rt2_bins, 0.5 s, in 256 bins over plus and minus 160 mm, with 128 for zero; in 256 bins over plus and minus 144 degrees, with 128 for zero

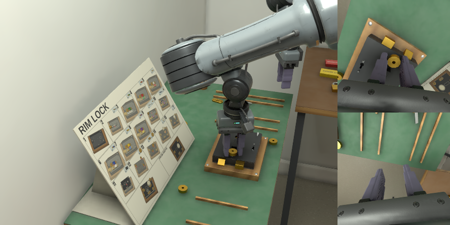R 188 -306 132, 0 0 -100, 38 -93 0, 40. L 288 32 65, 0 0 -100, 93 36 0, 28. Base. Camera 124 1078 826, 27 -81 -52, -95 -31 -2

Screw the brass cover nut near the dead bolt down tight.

0 128 128 128 128 128 128 147 129 128 128 128 128 124 255 128 128 128
